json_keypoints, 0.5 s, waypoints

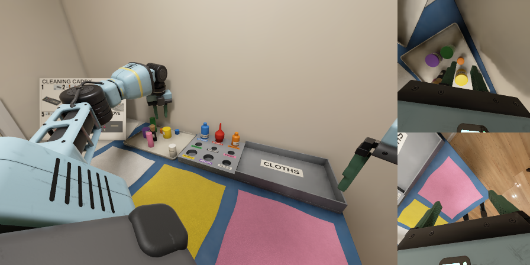R 498 19 203, 0 0 -100, 0 -100 0, 110. L 439 759 100, 4 14 -99, 98 -19 1, 34. Base. Head 55 30. Camera 190 74 406, 50 71 -50, 82 -57 0
{"right": {"points": [498.2, 19.1, 323.3, 498.2, 84.2, 203.4, 498.3, -45.8, 203.3]}, "left": {"points": [434.4, 741.9, 218.5, 465.7, 753.4, 100.1, 412.6, 763.7, 99.4]}, "base": [0.0, 0.0, 0.000], "head": [0.961, 0.523]}

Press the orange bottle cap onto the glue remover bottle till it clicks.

{"right": {"points": [498.1, 19.0, 323.4, 498.2, 84.0, 203.4, 498.2, -46.0, 203.4]}, "left": {"points": [433.0, 741.6, 211.7, 464.5, 753.0, 93.3, 411.5, 763.3, 92.5]}, "head": [0.960, 0.522]}
